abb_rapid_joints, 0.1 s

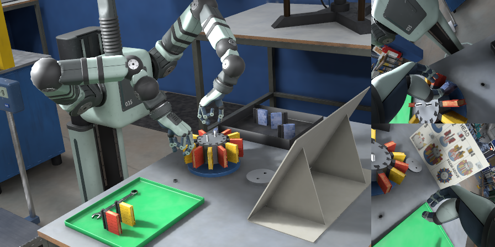R joints 138 48 57 114 61 -7 -35, 487 -207 142, -12 1 -99, 97 21 -12, 21, tips 13 22 104, 20 56 106, 5 56 105, -8 34 56. L joints 139 7 32 93 2 -72 -128, 419 54 126, 9 5 -99, 88 47 10, 25, tips 13 -21 104, 20 -59 105, 5 -58 105, -8 -34 55. Torso joints 597. Base. Camera 1416 -1277 784, -60 71 -37, 79 61 -9
T_ROB_R: MoveAbsJ [138.1,47.5,56.9,114.3,60.7,-7.1,-34.7], vmax, fine, tool0;
T_ROB_R: g_MoveTo 21.0;
T_ROB_R: Set_thumb [12.6,22.2,104.4];
T_ROB_R: Set_index [20.1,55.9,105.6];
T_ROB_R: Set_middle [5.3,55.9,105.3];
T_ROB_R: Set_ring [-8.0,33.6,55.6];
T_ROB_L: MoveAbsJ [138.9,6.7,32.2,93.4,2.0,-71.8,-127.5], vmax, fine, tool0;
T_ROB_L: g_MoveTo 25.3;
T_ROB_L: Set_thumb [12.6,-20.7,104.2];
T_ROB_L: Set_index [20.1,-58.7,104.9];
T_ROB_L: Set_middle [5.1,-58.4,105.2];
T_ROB_L: Set_ring [-8.3,-33.7,54.9];
Set_torso [597.0];
Set_base [0.0,0.0,0.0];

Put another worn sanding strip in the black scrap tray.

T_ROB_R: MoveAbsJ [142.8,47.5,51.9,116.6,70.5,-2.2,-10.8], vmax, fine, tool0;
T_ROB_R: g_MoveTo 21.6;
T_ROB_R: Set_thumb [12.8,22.4,104.7];
T_ROB_R: Set_index [19.5,56.3,105.2];
T_ROB_R: Set_middle [5.3,55.8,105.3];
T_ROB_L: MoveAbsJ [138.9,6.8,32.1,93.3,2.1,-71.8,-127.5], vmax, fine, tool0;
T_ROB_L: g_MoveTo 25.5;
T_ROB_L: Set_thumb [12.3,-20.5,104.2];
T_ROB_L: Set_index [20.0,-58.0,104.9];
T_ROB_L: Set_middle [5.0,-58.6,105.2];
T_ROB_L: Set_ring [-8.5,-33.6,54.8];
Set_base [0.1,0.0,0.0];
